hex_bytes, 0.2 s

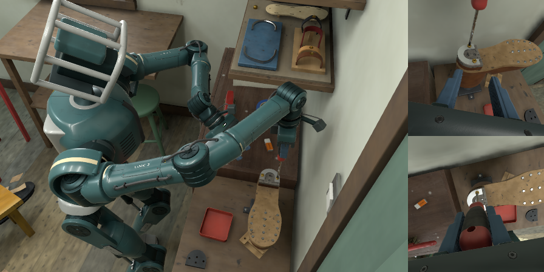R 240 821 662, 9 100 -1, -20 0 -98, 32. L 126 905 717, 67 57 -48, -58 -1 -81, 41. Base. Camera 1186, 0 76 65, 100 0 0

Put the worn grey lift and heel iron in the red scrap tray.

8037FE7FF8397F3255FFF8008008008008008009FF800800800
